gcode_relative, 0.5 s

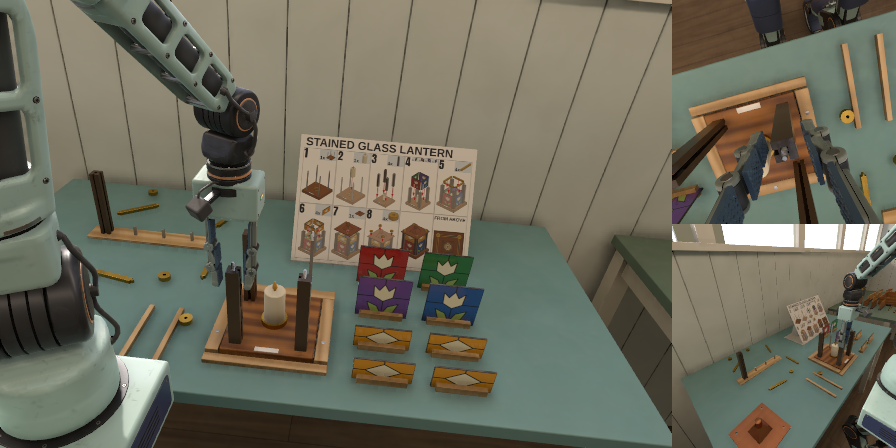R 288 -140 173, 0 1 -100, 0 100 1, 40. Base. Camera -325 -319 657, 86 2 -51, 7 -99 8

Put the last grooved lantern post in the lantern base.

G91 G1 X0.1 Y-0.1 Z42.1
